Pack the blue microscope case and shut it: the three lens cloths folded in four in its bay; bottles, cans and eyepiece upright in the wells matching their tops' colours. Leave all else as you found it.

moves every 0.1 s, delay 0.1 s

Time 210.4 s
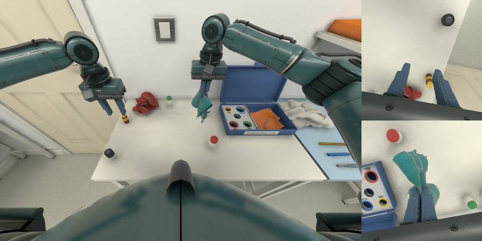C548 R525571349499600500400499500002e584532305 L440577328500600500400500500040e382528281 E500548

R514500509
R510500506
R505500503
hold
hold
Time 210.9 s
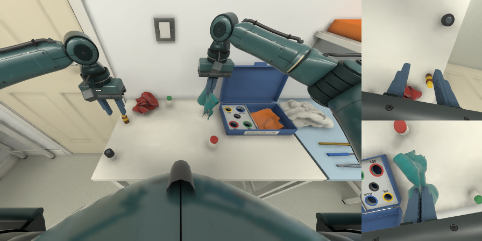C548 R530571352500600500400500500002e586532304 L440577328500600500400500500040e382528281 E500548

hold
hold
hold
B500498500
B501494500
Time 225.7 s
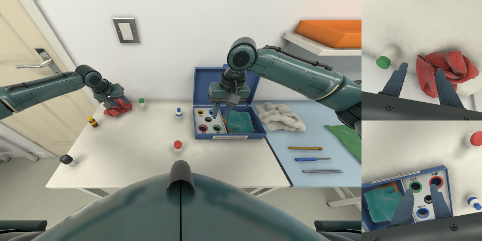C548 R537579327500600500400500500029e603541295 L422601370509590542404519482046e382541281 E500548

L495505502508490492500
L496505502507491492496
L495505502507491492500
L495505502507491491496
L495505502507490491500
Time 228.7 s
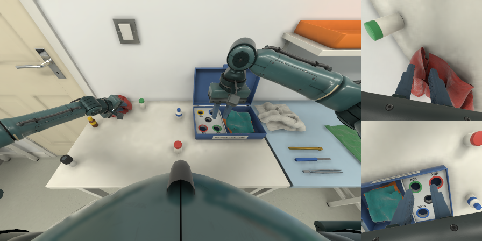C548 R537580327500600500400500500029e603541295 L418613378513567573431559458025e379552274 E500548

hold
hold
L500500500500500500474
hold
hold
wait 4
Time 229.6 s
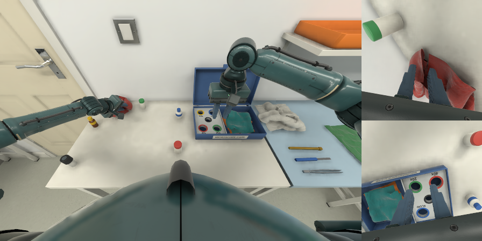C548 R537580327500600500400500500029e603541295 L419613378513567573431559458012e379553274 E500548

hold
hold
hold
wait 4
L500493498499499499500
L500486496498499498500
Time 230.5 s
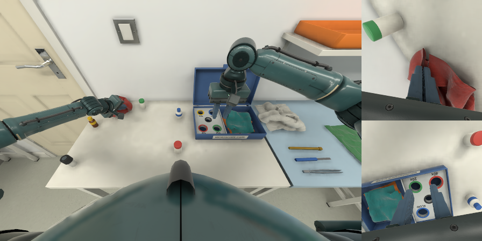C548 R537580327500600500400500500029e603541295 L419612377513567573431559458001e379552274 E500548

L499477494497498497500
L499472493496497496500
L500470492495497496500
L500470492494497496500
L501469493494497496500
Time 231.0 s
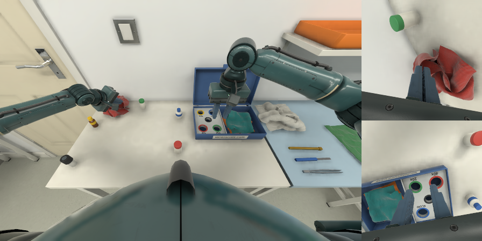C548 R537580327500600500400500500029e603541295 L418598374514572568437560450001e376546271 E500548

L501469494495497495500e497484499
L501469495495497495500e498485500
L501469496494497495500
L501469496494497496500
L502470495494496496500
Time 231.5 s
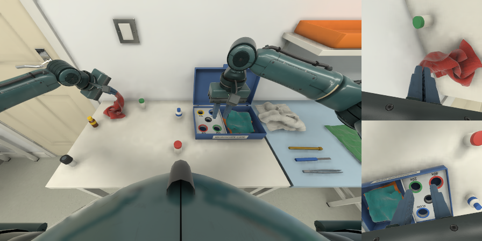C548 R537579327500600500400500500029e603541295 L419581371517577561446559440001e375539271 E500548

L502469495494496495500
L502469495494497495500
L502469494494497495500
L504471492494496495500
L505472490494496496500
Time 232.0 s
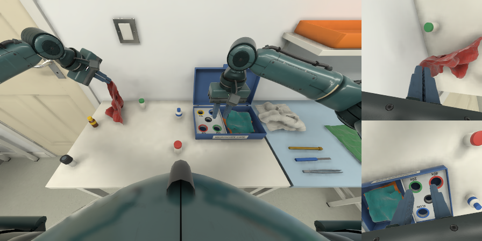C548 R537579327500600500400500500029e603541295 L421564367520582554455556431001e376534273 E500548

L507472489495497496500
L507472488494497495500
L508473487494497495500
L508473486494496496500e502488502
L509473486495496496500e503487503
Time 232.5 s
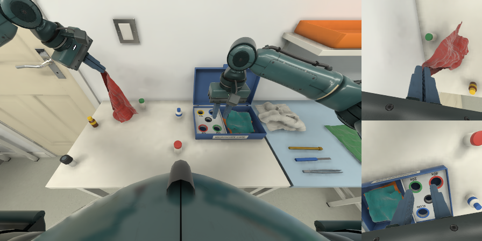C548 R537580327500600500400500500029e603541295 L425549361524585546465552422001e377529274 E500548

L509474485495497495500e503488503
L509477483494497495500
L509479481495497496500
R500500500 L510481479496498497500
L510483477496498497500
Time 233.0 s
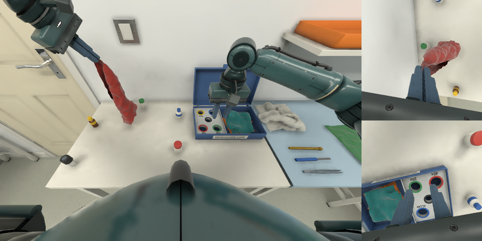C548 R537580327500600500400500500029e603541295 L430537351528587540473547416001e377524274 E500548

L511484475495497496500
L511485474496497497500
L511485475496498497500
L510487477496498497500
L508489481496498497500
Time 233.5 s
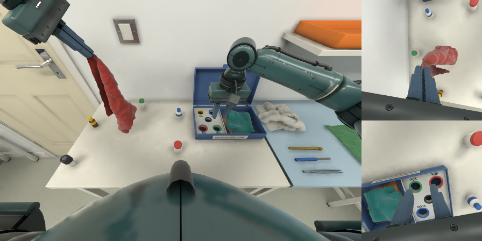C548 R537579327500600500400500500029e603541295 L435529338532588535479543412001e376522272 E500548

L506491485
L505494490498500499500
L503497495499500499500
hold
hold
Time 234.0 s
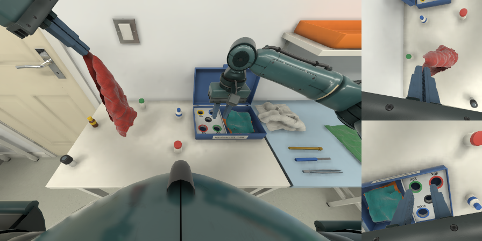C548 R537579327500600500400500500029e603541295 L438526333533588533481541411001e376521272 E500548

hold
hold
L501500500 B500501500
L503500500 B500503500
L504500501 B499504500
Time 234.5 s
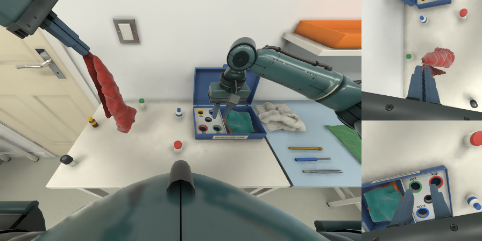C548 R536580327500600500400500500029e603541295 L438526333533588533481541411001e377521272 E500548

L505500501 B499505500
L507500501 B499507500
L509500501 B499509500
L509500502e504494504 B498510500
L511500502 B498511501
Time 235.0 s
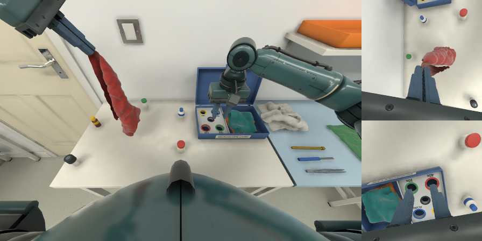C548 R537580327500600500400500500029e603541295 L442526334533588533481541411001e378519274 E500548

L513499501 B498512501
L513500502 B498513500
L514500502 B498514500
L515500502 B498515500
L515500502 B498516500
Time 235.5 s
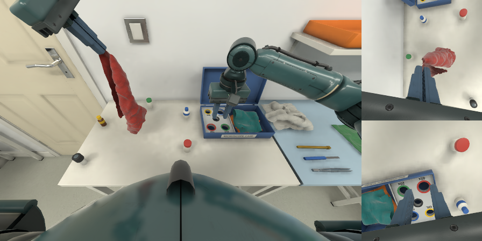C548 R537580327500600500400500500029e603541295 L450526335533588533481541411001e382518278 E500548

L515500503 B498516500
L516500503 B498516501
L517500502 B498516501
L517500502 B497517500
L517500502 B497517500
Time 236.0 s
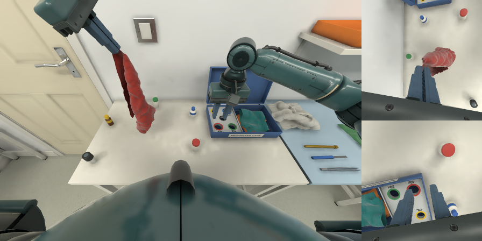C548 R537580327500600500400500500029e603541295 L458526336533588533481541411001e386516283 E500548

L516500502 B498516500
L516500502 B498516501
L516500503 B498515500
L514500502 B498515500
L513500502 B498514500
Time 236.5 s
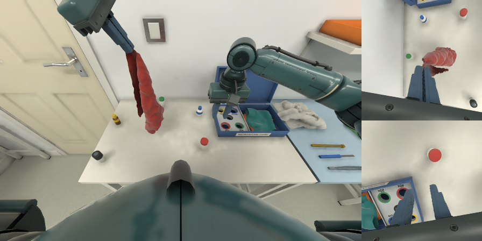C548 R536579327500600500400500500029e603541295 L467526338533588533481541411001e392514288 E500548

L513500502 B498513501
L512500502 B498511501
L511500501 B498510500
L509500501 B499509500
L508500501 B499508500
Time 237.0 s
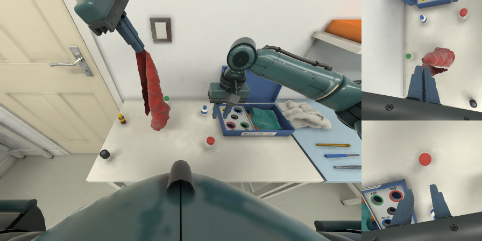C548 R537579327500600500400500500029e603541295 L473526339533588533481541411001e395513291 E500548

L506500501 B499507500
L505500501e502496500 B499505500
L503500500 B499503500
L502500500
hold
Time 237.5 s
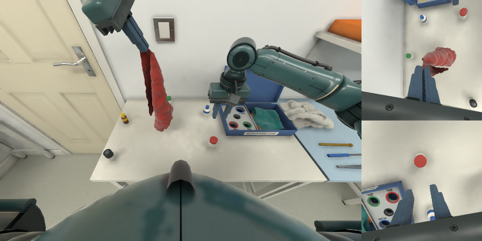C548 R537579327500600500400500500029e603541295 L475526339533588533481541411001e397512292 E500548

hold
hold
hold
hold
hold
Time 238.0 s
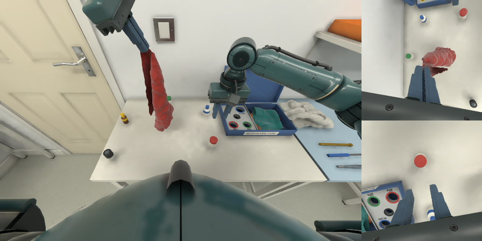C548 R537579327500600500400500500029e603541295 L475526339533588533481541411001e397512292 E500548

hold
R499499500502498502500 L500500500501502501500
R498498501504496504500 L500500500502505502500
R496497502507493506500 L500500499503509503500
R495497502508491508500 L499500499504511504500
R494496502509490509500 L499500499504512505500
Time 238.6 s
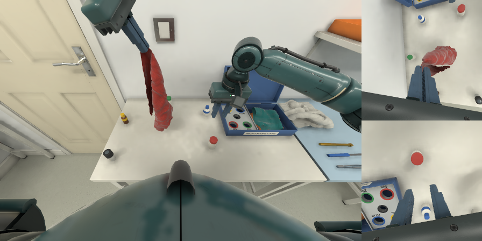C548 R535578328489599510401491488029e606542292 L475526339533588533467544417001e397512292 E500548

R495496502509490510500 L499499499504512505500
R495496502509490510500 L499500500504512505500
R495497502510490509500 L499500500504512505500
R494496503510490509500 L499500499504512505500
R494496503509490509500 L499500499504512504500
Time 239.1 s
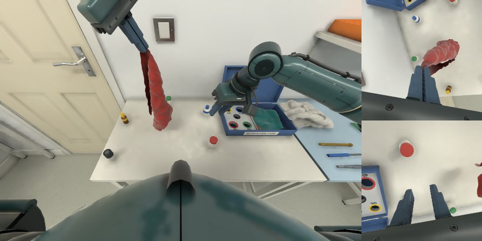C548 R532577329472593522407479469029e613545285 L474526338533589533447546428001e397513292 E500548

R495496502509490509500 L499500500504512504500
R495497502509490509500 L499500500504512505500
R495496503509490510500 L500500499505512505500
R494496502509490510500 L500500499505512505500
R494496502509490509500 L499500499504512505500
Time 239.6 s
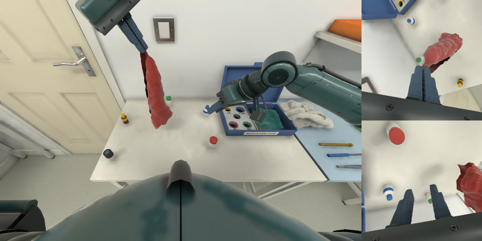C548 R529574330449581530421471446029e619548277 L474526338532589532428545448001e397513292 E500548

R494497502509490509500 L499500499504513505500
R494497503509491509500 L499500500504512504500
R493497503509491509500 L499500500504512504500
R492497503509490509500 L498500500504512505500e499499499
R491498503510490510500 L499500499504512505500
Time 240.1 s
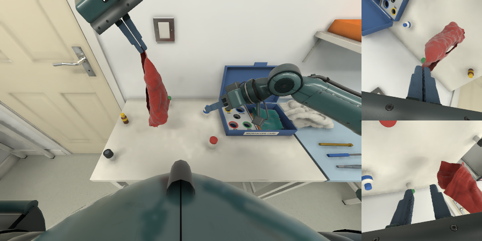C548 R525573332433568531436469429029e622551271 L473526338532589532415542467001e397514293 E500548

R491499502509490510500 L499500499504512504500
R491499502509490509500 L499500499504512504500
R490499503509490509500 L499500500505512505500
R489499503509490509497 L499500499505513505500
R490498504510491509500 L499500499504513505500
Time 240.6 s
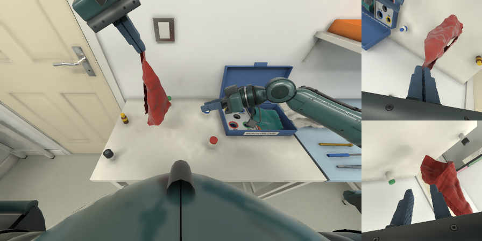C548 R520573333417550526456473414026e621557269 L473526337532589532407536491001e397514293 E500548

R490498503510491509500e494513501 L499500499504512504500
R490499503509490509500e493515502 L500500499504512504500
R490499503509490509500e490518503 L499500500504512505500
R490499503509490509500e488521503 L499500500504512505500
R490499503510490509500e486522504 L499500499504512504500
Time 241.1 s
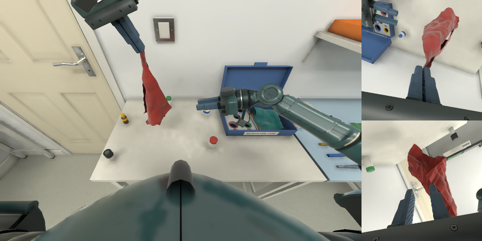C548 R514572335406529516479484403026e616566270 L472526337532590531405527518001e397515293 E500548

R490500503510490509500e483522505 L499500499504512504500
R490499503509491509500e482521506 L499500499504512505500
R491499503508491509500e482518506 L499500499504511504500
R492499503507492507500 L499500500504509503500
R494500502506494505500 L499499500503507503500
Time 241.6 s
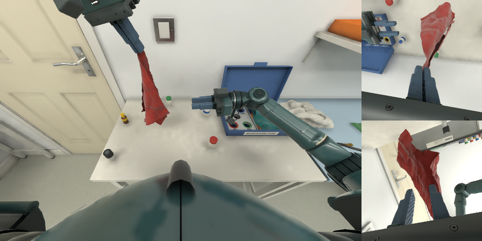C548 R509572336401513502497497400026e607576274 L472526337531590531409519537001e396515293 E500548

R496500501504496504500 L500500500502505502500
L501500500501503501500
L500500500
hold
hold
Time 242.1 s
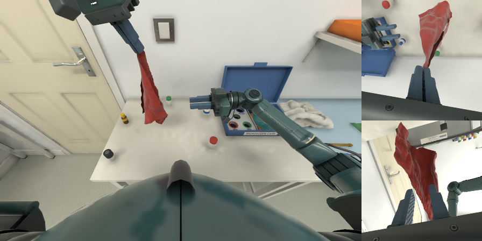C548 R508572336401510500500500400026e605578274 L472526337531590531410517541001e397515293 E500548

hold
hold
hold
hold
hold
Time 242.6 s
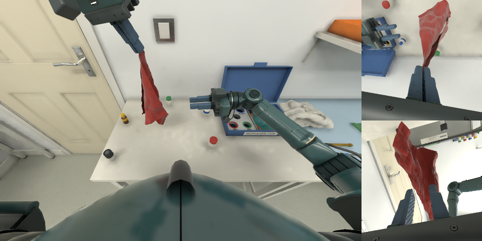C548 R508572336401510500500500400026e605578274 L472526337531590531410517541001e397515293 E500548

hold
hold
hold
hold
hold
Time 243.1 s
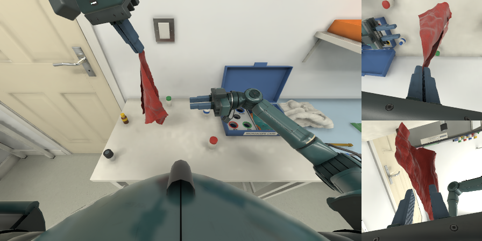C548 R508572336401510500500500400026e605578274 L472526337531590531410517541001e397515293 E500548

hold
R497501497
R493502494501499500500
R489504491500498500500
R487505489500498500500
R486505488500498500500
R486504488500497500500
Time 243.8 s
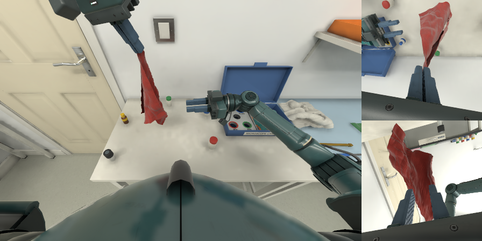C548 R503573332401510498502500400026e603580274 L472526337531590531410517541001e397515293 E500548

R484503490
R483503493
R482502496
R481501498
R480502499
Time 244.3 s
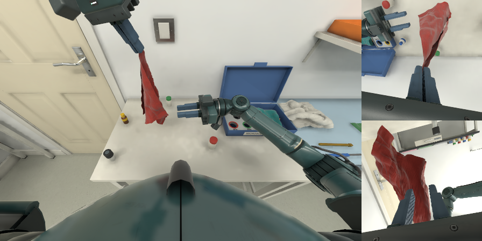C548 R494575328401510496505500400026e599582276 L472526337531590531410517541001e397515293 E500548

R481502500e490500509
R483502499
R485501499
R489501499
R492500500
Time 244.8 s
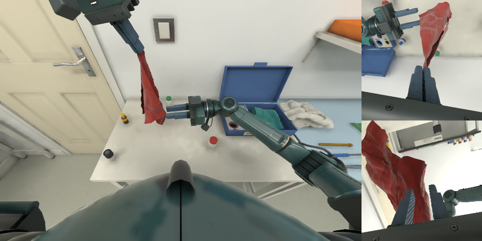C548 R485576328401510495505500400026e594583280 L472526337531590531410517541001e397515293 E500548

hold
R499501500
hold
hold
R500500500500499500474
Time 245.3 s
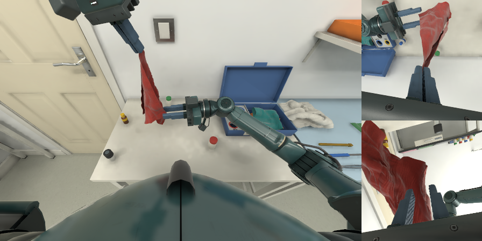C548 R483576328401511496504500400026e593583280 L472526337531590531410517541001e396515293 E500548

hold
R500499500500500500500
hold
R500500500
hold
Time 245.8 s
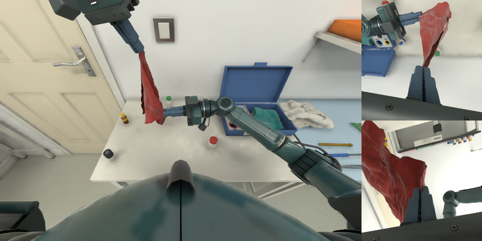C548 R483576328401511495505500400002e593583280 L472526337531590531410517541001e397515293 E500548

hold
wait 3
R502499500500500498500 L498501499499497500500
R504498499500500495500 L496501498498493500500
R507498497500500491500 L494502496497489499500
R509497496500500489500 L492503495496486499500
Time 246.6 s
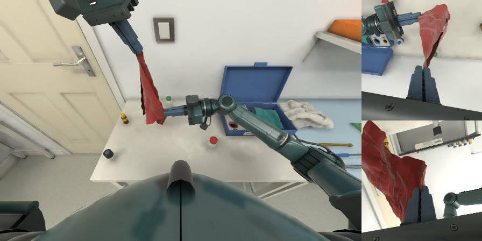C548 R485575327402518495505500400002e596580282 L470526336529590531407519532001e396515292 E500548

R509496497500500488500 L491504495496485499500
R509495497501500488500 L492504496496485499500e496495495
R509495497501500488500 L492505495495485500500
R509495496500500488500 L493505495495484500500
R509495497500500489500 L493505495496484499500
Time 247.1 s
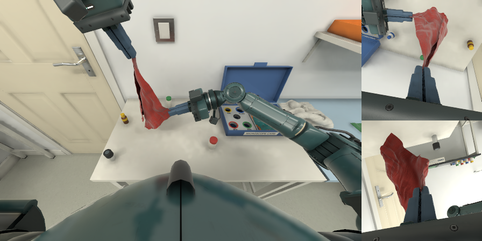C548 R490573326408539496504499400002e602568286 L466529333521593531402521502001e394513290 E500548

R509495497500500488500 L492505495496485499500
R508495497500500488500 L492505495496485499500
R508495497501500488500 L493506495495484499500
R508494496500500488500e502478508 L494506495495484499500
R508493497500500488500e500478509 L494506495496485499500
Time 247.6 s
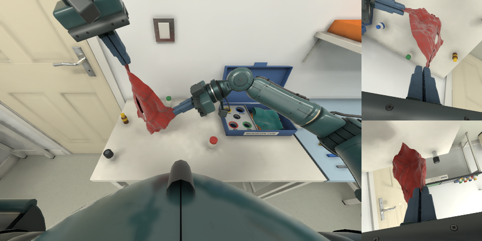C548 R495569324420560497503499400002e603557290 L462532330513595528407522470001e393513289 E500548

R507494497500500488500e500479508 L493506495496485499500
R506494497500500489500e497482508 L494507495495485499500
R507493497500500488500 L495507494495484500500
R507493497500500488500 L495507494496484500500
R506493497501500488500 L494507495496485499500
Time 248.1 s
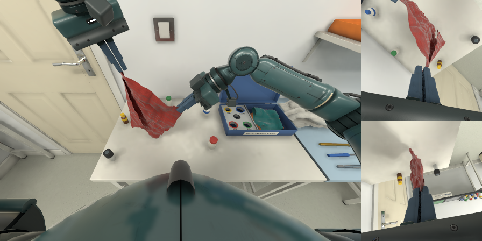C548 R499566322435576498502499400002e602547294 L459535327507597524420519443001e392513288 E500548

R506493498501500488500 L494507495496485499500e496498496
R506492498500500488500 L495508495496485499500e498493495
R506492497500500488500 L496508494496485499500e497491493
R506492497500500488500 L496508494495484499500e498495496
R505492498500501489500 L496508494495484499500e498499498
